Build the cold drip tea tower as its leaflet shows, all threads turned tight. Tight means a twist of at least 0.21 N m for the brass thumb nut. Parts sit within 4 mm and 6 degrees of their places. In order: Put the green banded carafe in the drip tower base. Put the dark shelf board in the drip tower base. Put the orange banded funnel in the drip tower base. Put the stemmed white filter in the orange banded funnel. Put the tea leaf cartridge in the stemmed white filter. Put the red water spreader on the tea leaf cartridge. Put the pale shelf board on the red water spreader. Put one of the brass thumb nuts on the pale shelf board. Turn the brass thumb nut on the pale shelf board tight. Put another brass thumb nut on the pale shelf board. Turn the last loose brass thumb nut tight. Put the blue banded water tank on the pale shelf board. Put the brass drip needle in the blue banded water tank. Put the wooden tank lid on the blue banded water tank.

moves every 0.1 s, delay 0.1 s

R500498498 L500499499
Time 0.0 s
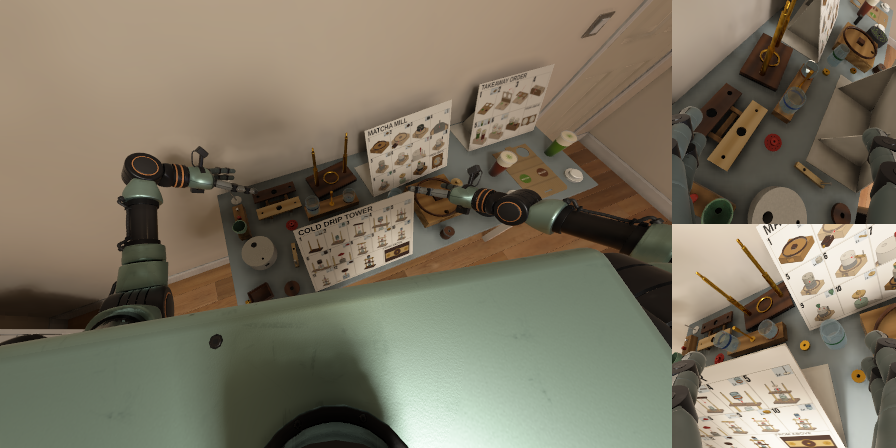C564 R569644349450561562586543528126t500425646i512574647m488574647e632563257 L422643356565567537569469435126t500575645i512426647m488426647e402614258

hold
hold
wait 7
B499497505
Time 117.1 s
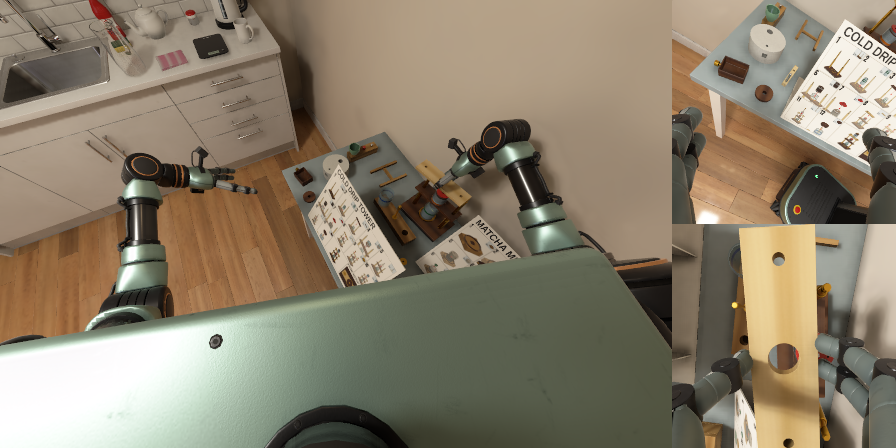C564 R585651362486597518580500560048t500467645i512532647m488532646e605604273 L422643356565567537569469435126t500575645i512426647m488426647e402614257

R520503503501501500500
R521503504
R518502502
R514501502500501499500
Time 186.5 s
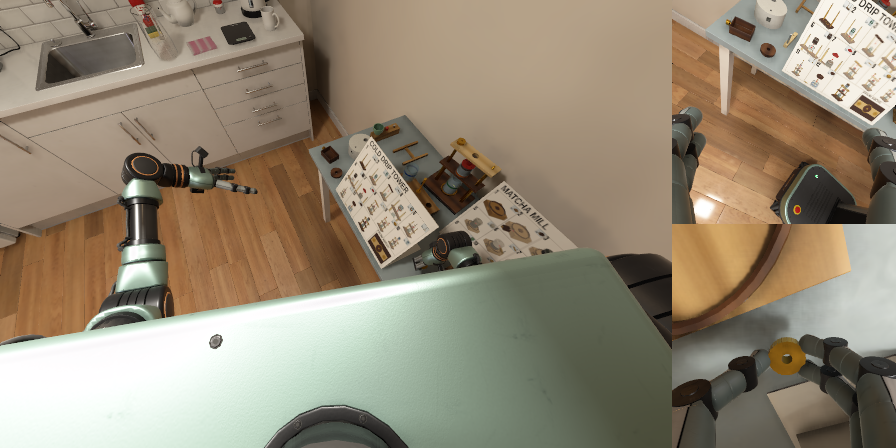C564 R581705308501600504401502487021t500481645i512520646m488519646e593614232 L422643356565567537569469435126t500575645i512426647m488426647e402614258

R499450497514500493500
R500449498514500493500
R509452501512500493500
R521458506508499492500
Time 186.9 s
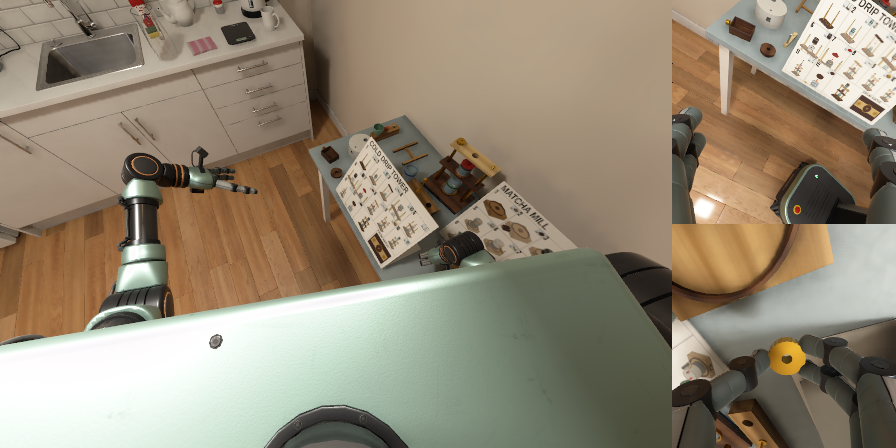C564 R581685308511597522402514488021t500481645i512520646m488519646e605603224 L422643356565567537569469435126t500575645i512426647m488426647e402614258

R534471513501497493500
R542480520495497494500
R543481527492497494500
R536478532492497494500
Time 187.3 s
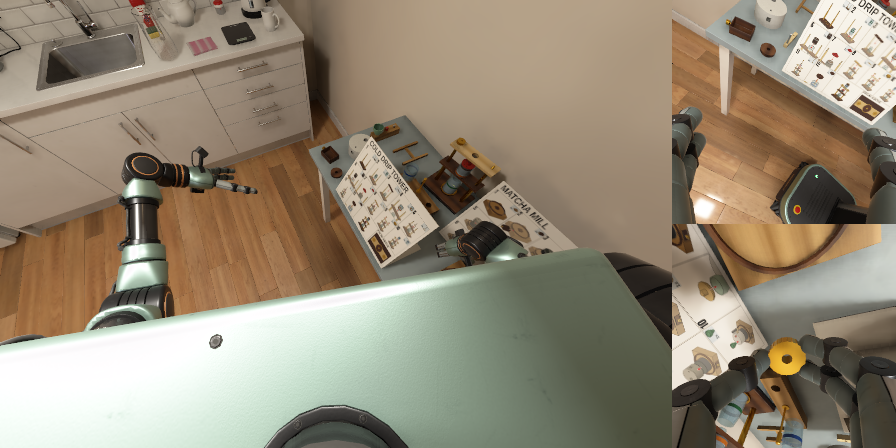C564 R593674313519595524404523485021t500481645i512520646m488519646e619590235 L422643356565567537569469435126t500575645i512426647m488426647e402614258

R527473536493497494500
R519471538494497494500
R511472537495498495500
R504477532496498497500
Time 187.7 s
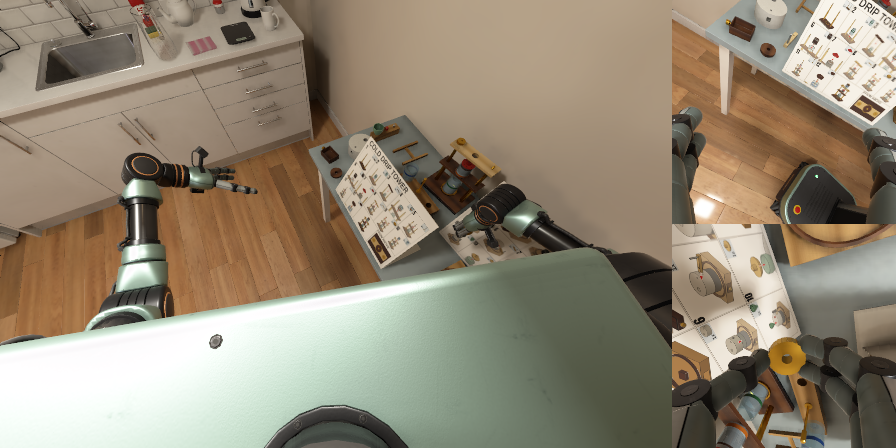C564 R606664327526595515407529479021t500481645i512520646m488519646e623587249 L422643356565567537569469435126t500575645i512426647m488426647e402614257

R501482526497498497500
R501485520498499498500
R501491510
R500496502500500499500
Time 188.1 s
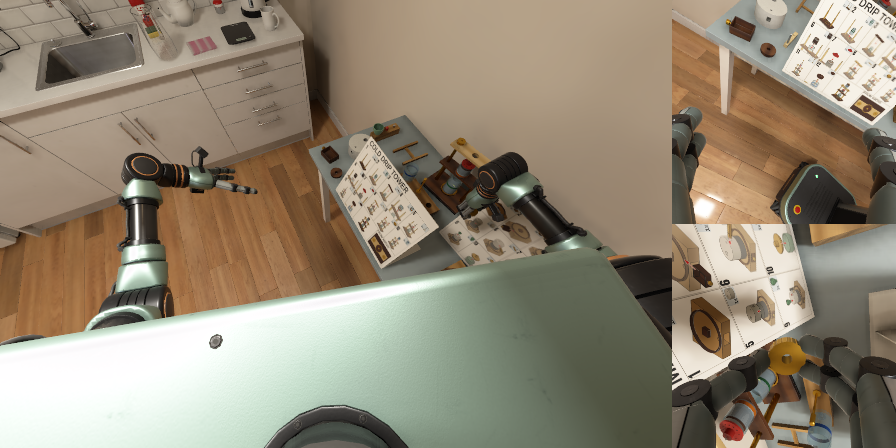C564 R607657339529595510408530475021t500481645i512520646m488519646e616597257 L422643356565567537569469435126t500575645i512426647m488426647e402614257

hold
hold
hold
hold
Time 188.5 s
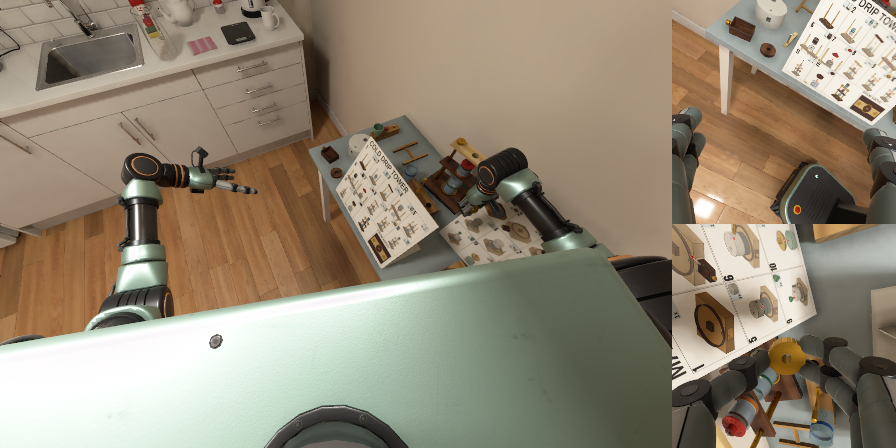C564 R607656340530595510408531475021t500481645i512520646m488519646e615598258 L422643356565567537569469435126t500575645i512426647m488426647e402614257

B503501499
B511505494
B523510488
B535515481
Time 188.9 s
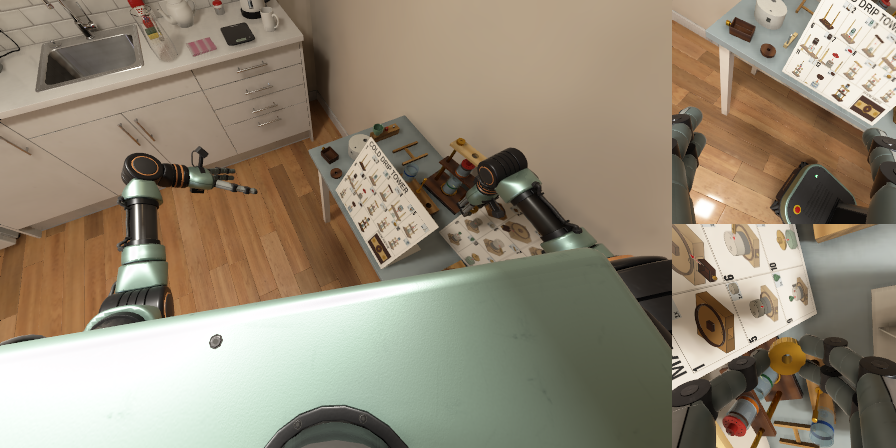C564 R607656340529595510408531475021t500481645i512520646m488519646e614598259 L421642356565567537569469435126t500575645i512426647m488426647e402614259

B546518476
B555522471
B559524470
B561524469
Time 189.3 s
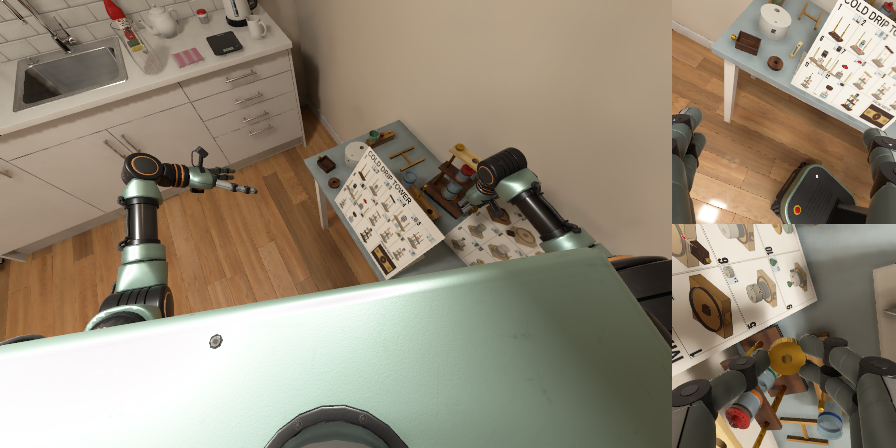C564 R607656340529595510408531475021t500481645i512520646m488519646e614598259 L421643357565567537569469435126t500575645i512426647m488426647e402614259

B562524468
B557522470
B551520473
B542517478
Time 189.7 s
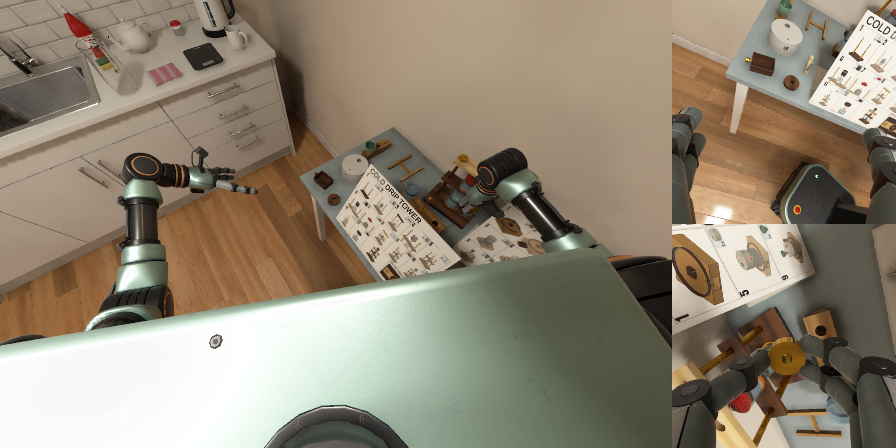C564 R608656339530595510408531475021t500481645i512520646m488519646e616598257 L422643356565567537569469435126t500575645i512426647m488426647e403614257

B530512484
B518508490
hold
hold
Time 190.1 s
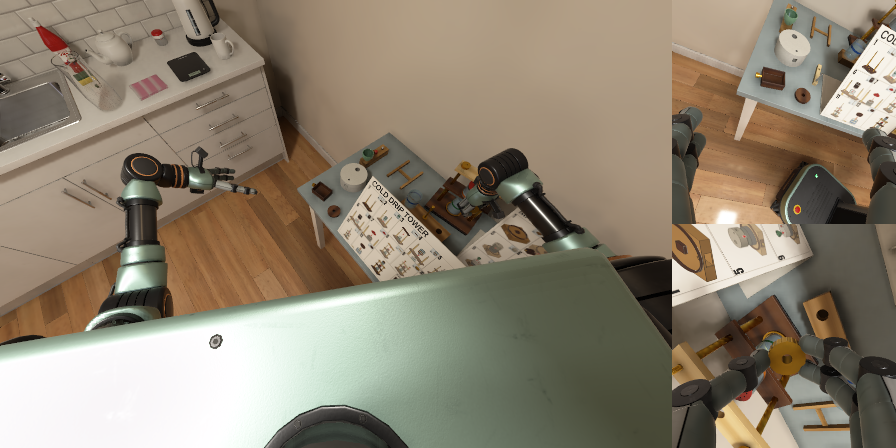C564 R608656338530595510408531475021t500481645i512520646m488519646e617597255 L422643355565567536569469435126t500575645i512426647m488426647e403614255

hold
hold
hold
hold
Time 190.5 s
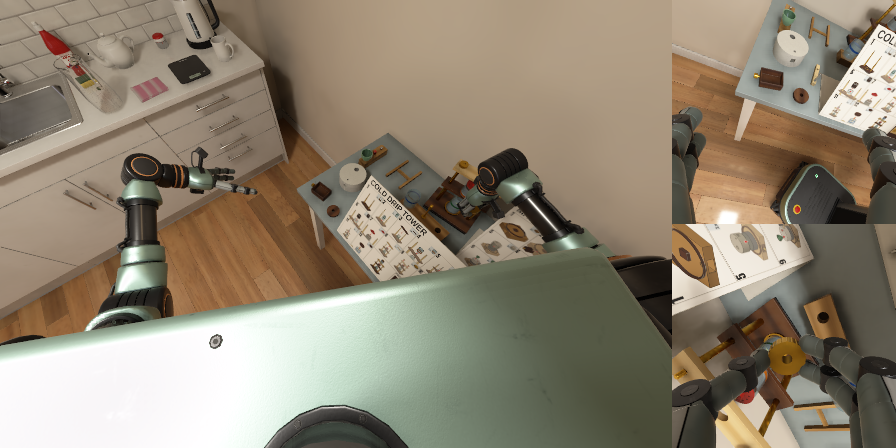C564 R607656340529595510408531475021t500481645i512520646m488519646e615597259 L421642356565567537569469434126t500575645i512426647m488426647e402614258

hold
hold
L500498496
hold
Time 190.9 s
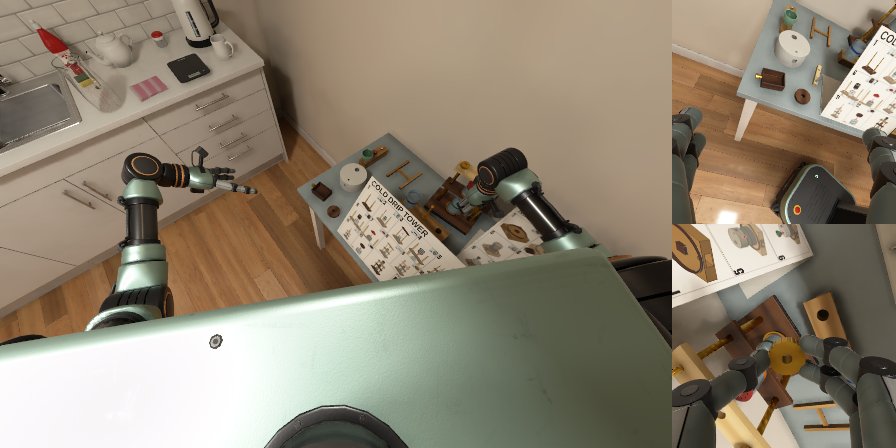C564 R607656339530595510408531475021t500481645i512520646m488519646e615598257 L422643356565567537569469435126t500575645i512426647m488426647e403614257

hold
R507495506499500502500
R516491514498499505500
R526485522497498508500
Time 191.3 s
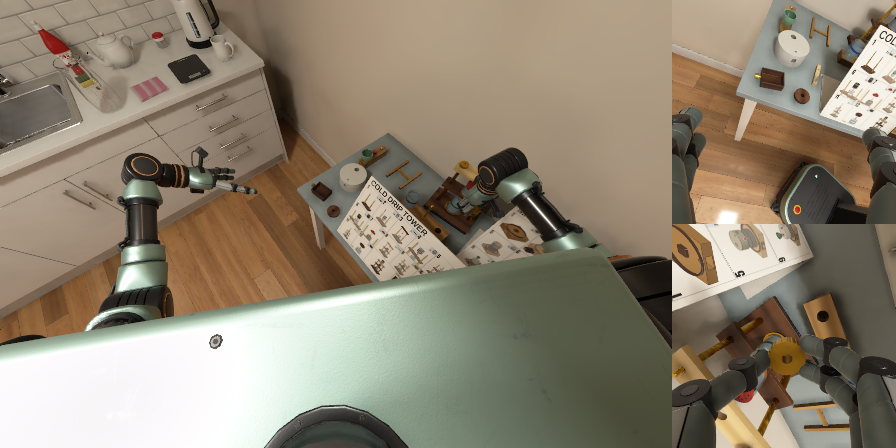C564 R608656341529595510408530475021t500481645i512520646m488519646e615597259 L422643356565567537569469435126t500575645i512426647m488426647e402614258

R532482528497497510500
R536482533496497512500
R537485534496497512500
R535490532496498511500
